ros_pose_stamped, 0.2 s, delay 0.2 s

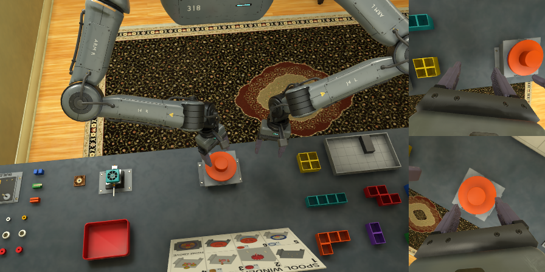R 336 -20 940, 27 22 -94, 64 -77 0, 80. L 345 162 949, 30 -8 -95, -27 -96 0, 70. Base. Camera 768 -125 1942, -45 6 -89, 10 99 1
right_pose: {position: {x: 0.3363, y: -0.0195, z: 0.9399}, orientation: {x: -0.925, y: -0.336, z: -0.165, w: 0.060}}
right_gripper: {position: 0.0795}
left_pose: {position: {x: 0.3450, y: 0.1623, z: 0.9486}, orientation: {x: 0.978, y: -0.134, z: 0.158, w: 0.019}}
left_gripper: {position: 0.0701}
base: {forward: 0.0000, left: 0.0000, turn_left: 0.000}

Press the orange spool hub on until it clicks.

right_pose: {position: {x: 0.2933, y: -0.0532, z: 0.9829}, orientation: {x: -0.926, y: -0.335, z: -0.164, w: 0.059}}
left_pose: {position: {x: 0.3449, y: 0.1623, z: 0.9483}, orientation: {x: 0.978, y: -0.134, z: 0.158, w: 0.019}}
